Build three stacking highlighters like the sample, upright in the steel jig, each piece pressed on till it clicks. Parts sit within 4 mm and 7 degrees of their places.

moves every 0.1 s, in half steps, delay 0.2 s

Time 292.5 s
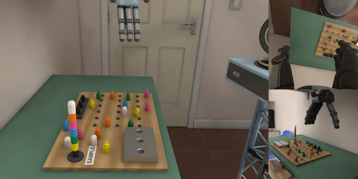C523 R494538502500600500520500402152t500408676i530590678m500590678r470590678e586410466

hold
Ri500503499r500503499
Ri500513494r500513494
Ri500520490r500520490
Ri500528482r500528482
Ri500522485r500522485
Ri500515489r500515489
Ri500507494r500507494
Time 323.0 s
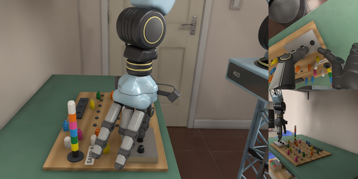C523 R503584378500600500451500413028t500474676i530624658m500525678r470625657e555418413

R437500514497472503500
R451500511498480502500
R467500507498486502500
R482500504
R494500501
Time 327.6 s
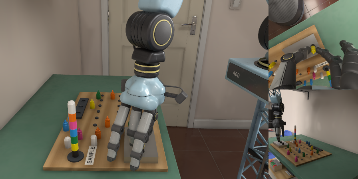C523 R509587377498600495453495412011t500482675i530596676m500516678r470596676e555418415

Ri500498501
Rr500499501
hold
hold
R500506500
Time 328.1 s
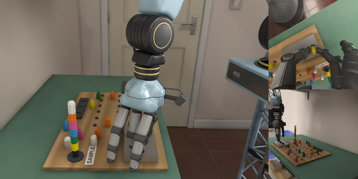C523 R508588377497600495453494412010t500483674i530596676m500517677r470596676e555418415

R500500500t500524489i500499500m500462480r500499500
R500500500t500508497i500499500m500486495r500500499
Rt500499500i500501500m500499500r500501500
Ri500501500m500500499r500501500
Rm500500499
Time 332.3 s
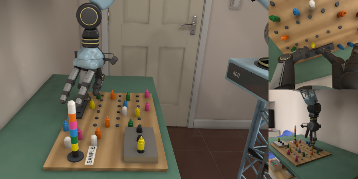C523 R464588447499600498460497408028t500473676i530625657m500525678r470624657e540433456

R500522500m500492500
Rt500505500m500496500
R500502500t500505500m500495500
Rt500505500m500496500
Rt500501500m500499500
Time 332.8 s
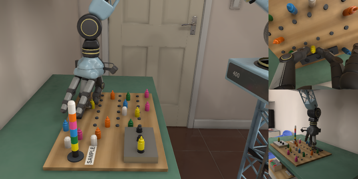C523 R464594447499600498460497408018t500478676i530625657m500519678r470624657e537435457

Rt500503499i500497502m500495498r500498502
R500498500t500505497i500493506m500491496r500493506
R502482498t500507497i500493506m500489495
R507464492502502500500i500492506r500492506
R524456476500508500500t500508497i500492506m500489496r500492506
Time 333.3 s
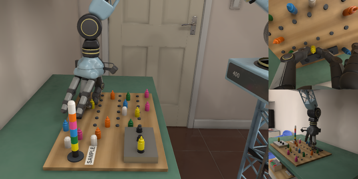C523 R464593447499600498460497408014t500480675i530620661m500517677r470619662e538435457

R542458456500514500500i500492506r500492506
R559470440500520500500i500492505r500492505
R567480430500522500500i500492505r500492505
R570488425500524500500t500507498i500492505r500492505
R572490425500524498500i500492505r500492505
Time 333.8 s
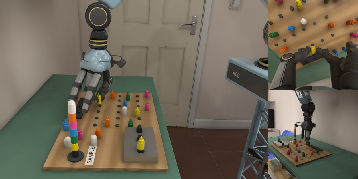C523 R476584435498600498448497414014t500480675i530607670m500517677r470607670e547424447

R572492425500524498500i500492505r500493504
R570492425498524500500
R570492427498524500500
R571492429500522498500
R567496430500522498500i500500499r500498501
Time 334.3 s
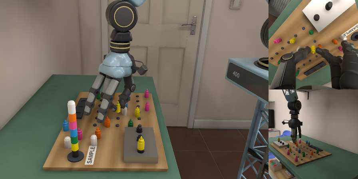C523 R492582418497600498432496427014t500480676i530598675m500517677r470599675e555418435

R562500435500520498500
R547506453498516500500
R529510471498510500500i500497501
R512508487
hold
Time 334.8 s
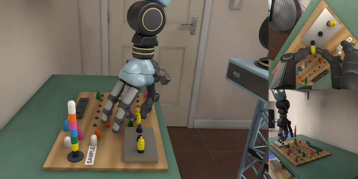C523 R508583402496600498420496440014t500480676i530597675m500517677r470597676e563413422

hold
hold
R500504500503500495500t500511496i500501499m500484494r500500499
R500508500t500514494i500501500m500480492
R498512498503500497500r500499500
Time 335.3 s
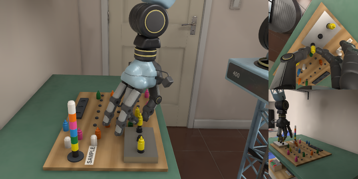C523 R508583401498600499420497440013t500480676i530595676m500517677r470597676e562413421

R500512500m500480492r500498501
R500512500t500513495i500499500
R500510500
hold
hold
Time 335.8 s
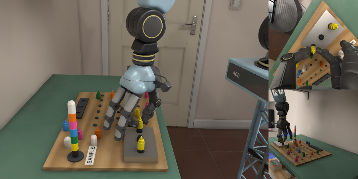C523 R508586401499600500420499440013t500481675i530595676m500517677r470595676e560415420

hold
R500506500t500521491i500503499m500467484r500503499
R500514500t500531484m500454472
R500518500t500532483i500501500m500454471r500501500
R500522500i500498501r500498500
R500522500500500498500m500454471
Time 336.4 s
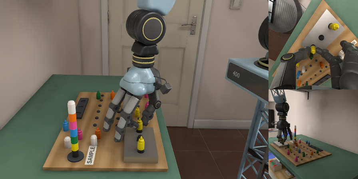C523 R508587401499600500420499440011t500482675i530597675m500516677r470598675e558416419

Rr500498500
hold
hold
R500508500
R500498500t500523489m500463481
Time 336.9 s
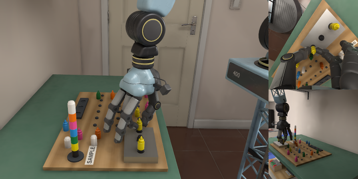C523 R508588401499600500420499440011t500483674i530595676m500516676r470595676e557416420

Rt500508497m500486495
R502500502t500500499m500499500
Rt500499500m500500499
Rm500500499
Rt500500499
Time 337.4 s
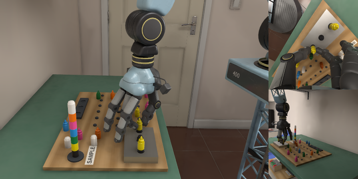C523 R508587401499600500420499440014t500481675i530595676m500518678r470594676e558416420

Rt500498500i500502499m500502500r500502499
Rt500496500m500504500
Rt500496500
Ri500506497r500506497
R498498500t500498501i500515491m500502501r500517491
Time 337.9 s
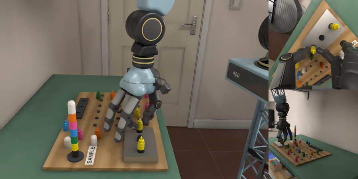C523 R508587401500600500420500440019t500478675i530596675m500520677r470596675e558416420

R497484503t500498501i500519488r500518490
R492472510500500502500t500498501i500519487r500520487
R477472534503500503500i500514490m500501500
R464482559505500505500i500509493r500509493
R465494583508500507500i500505496r500505496
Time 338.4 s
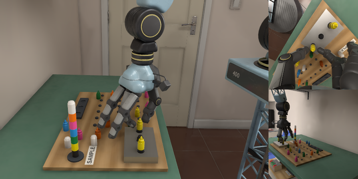C523 R507584403499600500420499440026t500474675i530617663m500524678r470617663e561414422

R480502596508500508500r500503497
R507506599510500508500
R528508590510500508500r500501499
R535506566508500507500
R530504543505500505500
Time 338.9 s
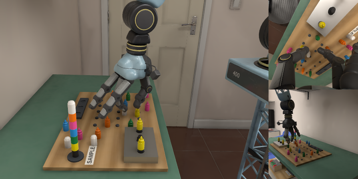C523 R502583423493600506420498440027t500474676i530624657m500524678r470624658e562413426

R517502521t500499500
hold
hold
hold
R498514502
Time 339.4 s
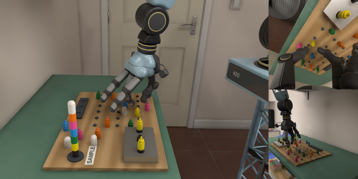C523 R508584433490599509420497440028t500474676i530624657m500524678r470625657e565412427

R498530502502502502500
R498542500
R500544498t500501500m500499500
R502534500t500505500m500496500
R500522500t500508500m500492500
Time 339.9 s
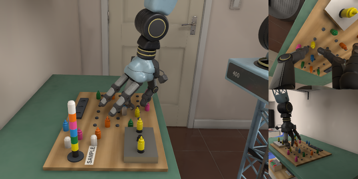C523 R507589433489599510419498441028t500473676i530624657m500524678r470625657e560414424

R502510500t500501500m500499500
Rt500504499i500498502m500494498r500497503
Rt500502500i500501500m500499500r500500501
Rt500504501m500497501
Rt500499500m500501500
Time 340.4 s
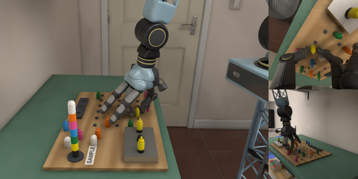C523 R507594433489599510419497441017t500478675i530624658m500519677r470624658e555418422

R500496500t500502499i500498501m500495498r500499501
R500480498t500505497i500495504m500491496r500496504
R500462490t500506497i500492507m500490496r500491507
R501446465t500507498i500492506m500490497r500491507
R501442438498502500500i500494504r500492506
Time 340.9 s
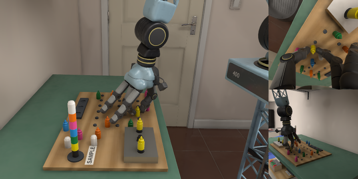C523 R507592433489599511419497441014t500480675i530618663m500517677r470621660e559415422

R503446418498504500500i500495503r500492505
R503454409500506500500i500493504r500492505
R503462401500506498500i500492505r500492505
R503466399500506498500i500492505r500492505
R503474403498506500500i500493504r500492505
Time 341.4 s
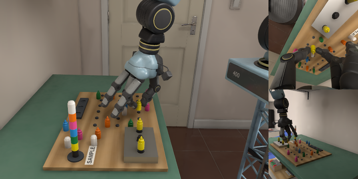C523 R508579417489599510418497443014t500480675i530609669m500517677r470609669e570410417

R502486407498504500500
R501514422498504500500e483512469
R500538445
R502548471t500507498i500498501m500490496r500499500
R501542487
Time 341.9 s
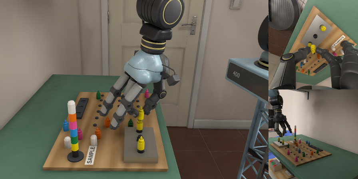C523 R508576392489599511415496447013t500480675i530600675m500517677r470599675e572411406

R502524498
Ri500498500r500498501
hold
hold
R497504503503502495500t500508497i500499500m500487495
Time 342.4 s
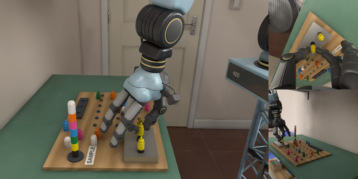C523 R509583389489599510415496447013t500481676i530597676m500517677r470598675e567413402

R497508503505502493500t500512495m500481492
R496512501503500493500t500513495m500480492r500499500
R500512500
R500508500t500513495i500499501m500480491r500499500
R500506500r500499500
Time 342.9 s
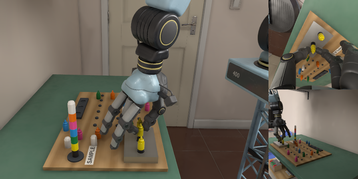C523 R508585389493599512415500448012t500481675i530595676m500516677r470596676e564415402

R500504500
hold
hold
R500508500t500517493i500502499m500475488r500502499
R500516500t500527487i500503498m500461478r500503499
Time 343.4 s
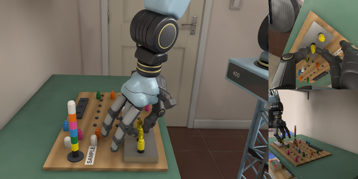C523 R508586389493599512415501448012t500481675i530594676m500516677r470594676e563416401

R500520500t500529485i500502499m500458474r500501500
R500522502t500530484i500499500m500456473
R500522502t500531484m500455472r500498501
hold
R500518500
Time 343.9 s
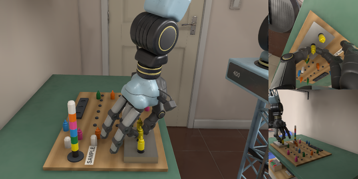C523 R508588389493599512415500448010t500482674i530596675m500516676r470596676e562417400

R500518500502500500500
hold
hold
R500508500
R500498500t500523489m500464481
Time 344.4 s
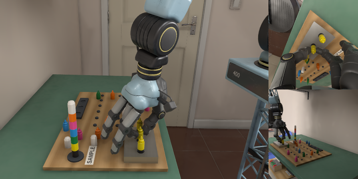C523 R508588389493599513415501448010t500482674i530595676m500516676r470595676e562417400

R500498502t500508497m500487495
Rt500500499m500499500
Rt500499500m500500499
hold
Rt500500499m500500499
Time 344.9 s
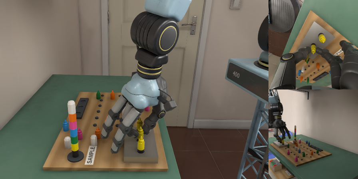C523 R508587389493599513415501448014t500480675i530595676m500518677r470595676e563416400

Rt500498500i500502499m500502500r500502499
Rt500496499m500503500
Rm500503500
Rt500498500i500506497r500506497
R500496500t500498501i500517491m500502501r500516491
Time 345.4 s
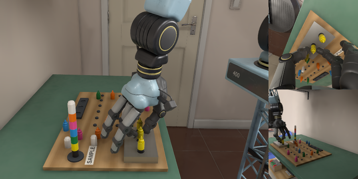C523 R508587389493599513415501448021t500477674i530596675m500521676r470597675e563416400

R498478500t500498501i500520488m500502501r500517490
R497458505t500498501m500502501r500516489
R487444525498500500500t500498501i500512491m500502501r500514490
R476444548498500498500i500509494r500511492
R462464572496500499500i500507495
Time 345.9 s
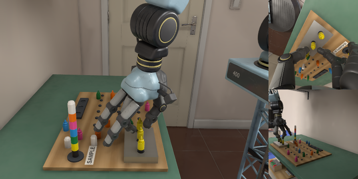C523 R507580391493599512415501448026t500475675i530617663m500523678r470617663e568413405

R454486588495500497500i500504497r500502498
R449504595495500497500
R449512597496500499500r500501499
R451514597496500499500
R451514597496500499500
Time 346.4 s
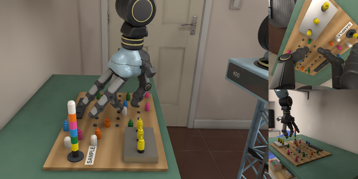C523 R496576413495600508415500447027t500474676i530625657m500524678r470624658e564412419

R449514597496500499500
R451514597496502499500
R451512597496500499500
R449514597496500501500
R449514597496500501500
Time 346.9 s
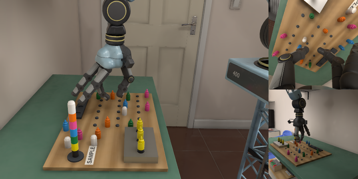C523 R484579436497600504415499448027t500474676i530625657m500524678r470624657e556417432

R451514597496500499500
R452512592496500499500
R456512587
R464510569498500500500
R477506546498500500500
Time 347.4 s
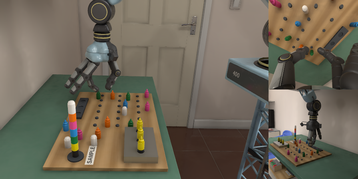C523 R470583463498600500415498447027t500474676i530625657m500524678r470624657e546426452

R488502521
R497500507
hold
hold
R500514498
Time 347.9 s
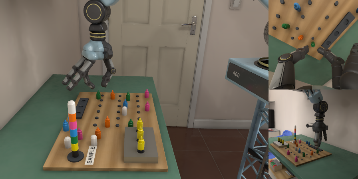C523 R467584469498600499415498447027t500474676i530625657m500524678r470624657e544429456

R500530498
R500542500
R502542500t500501500m500498500
R502534500t500505500m500495500
R500522500t500504500
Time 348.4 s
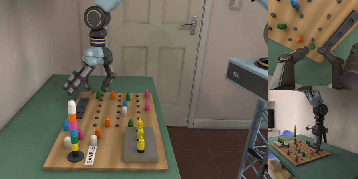C523 R467591469498600499415498447027t500474676i530625657m500524678r470624657e540433457

R500510500t500504500m500495500
R500502500t500504500m500495500
Rt500504500m500495500
Rt500499500m500499500
Rt500502499i500499501m500495498r500498501
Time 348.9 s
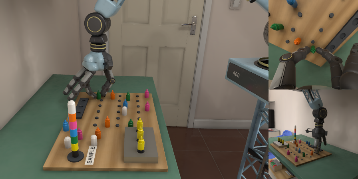C523 R467594469498600499415498447016t500479676i530625657m500518679r470624657e539434457

R500498500t500505498i500496504m500490496r500494505
R502484498t500508497i500491507m500488495r500493506
R506468489i500491507m500490496r500492506
R519460463500502500500i500492506m500490496r500492506
R533464436500504500500i500492506r500492506
R543472417500506500500i500492505r500492505
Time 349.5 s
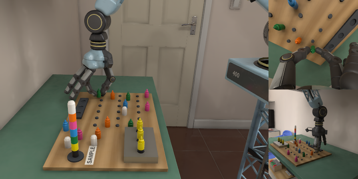C523 R468591468498600499415497447014t500479675i530617664m500516678r470618663e541432456

R548478410500506500500i500492505r500492505
R548482408500506500500i500492505r500492505
R549482405498506498500i500492505r500492505
R549482403498506498500i500493504r500492504
R549482405500506500500
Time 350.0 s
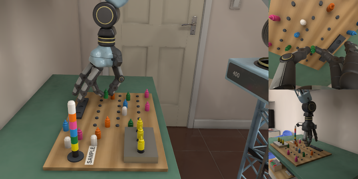C523 R478584448497600500413497452014t500479675i530606671m500516678r470606671e549422443

R549484405500506500500r500496502
R549482405500506498500t500508498i500498501r500496502
R548482408498506498500
R548482408498506500500
R549484407500506500500
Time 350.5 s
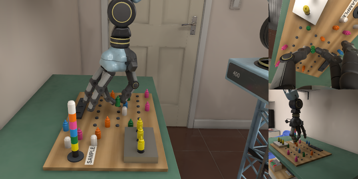C523 R491580423497600499410497457014t500479675i530599675m500516677r470597675e558415429

R549484407500504498500
R548488410500504498500
R543490417498506500500
R532498438
R520506461
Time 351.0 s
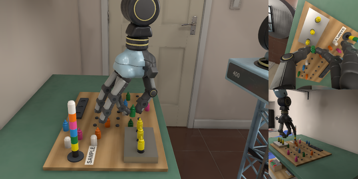C523 R505575396496600500408497462013t500480676i530598675m500516678r470595676e569410415

R509508484500500498500
hold
hold
hold
R498506500499500496500t500511496m500484494r500501499
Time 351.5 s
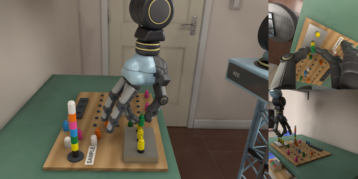C523 R508576389497600499407497463013t500480676i530598675m500516678r470595676e570410413

R496514499500500492500t500513495m500480492
R496518501t500514494m500479491
R498518500
R502514502i500499500r500499500
R500512500
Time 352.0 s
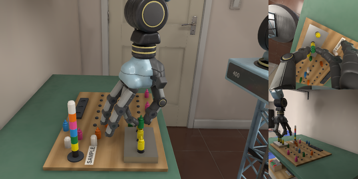C523 R508578389500600499407500463013t500480675i530598675m500516678r470595676e566412413

hold
Ri500498501
hold
hold
R500508500t500517493i500500499m500474488r500502500
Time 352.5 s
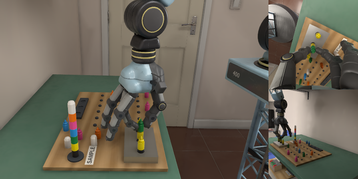C523 R508581389500600499407500463012t500481675i530597676m500516678r470594676e564413412

R500516502t500527487i500503498m500460477r500504499
R500520500t500532483i500502499m500454470r500502500
R500520500i500501500m500453470r500499500
R500520500i500498501r500498501
Rr500498501
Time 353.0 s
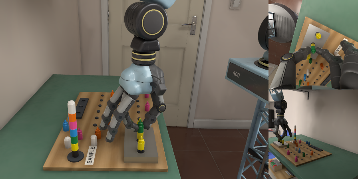C523 R508582389500600499407500463011t500482674i530597675m500516677r470597675e562414412

hold
hold
R500508500
R500500500t500523489m500463480
R502498500t500508497m500486495
R502500502t500499500m500499500
